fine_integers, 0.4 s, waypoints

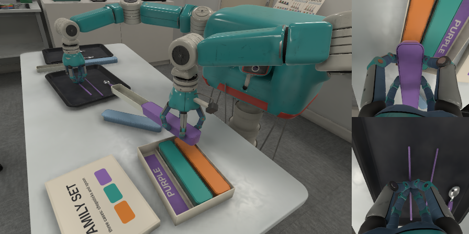R 513 -557 33, 1 0 -100, -65 76 -1, 1, tips 0 -7 122, 8 0 122, 0 8 123, -8 0 122. L 467 16 93, -1 0 -100, 71 71 0, 56, tips 0 34 122, 35 0 122, 0 -35 123, -35 0 122. Base. Camera 825 326 455, -60 -56 -57, -71 70 6
51340,-55717,3259,-10864,29407,-97,129,0,-689,12214,754,0,12212,0,780,12268,-826,0,12250,46655,1588,9254,-11968,-28955,-1,5592,0,3445,12204,3506,0,12218,0,-3488,12254,-3483,0,12225,0,0,0

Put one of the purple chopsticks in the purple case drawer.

51377,-55715,6065,-10864,29407,-96,0,0,418,11515,-948,0,11109,0,-1014,11068,967,0,11050,46650,1588,9262,-11971,-28961,31,4117,0,898,11126,-197,100,10420,100,212,10454,179,100,10435,-1,-1,-2
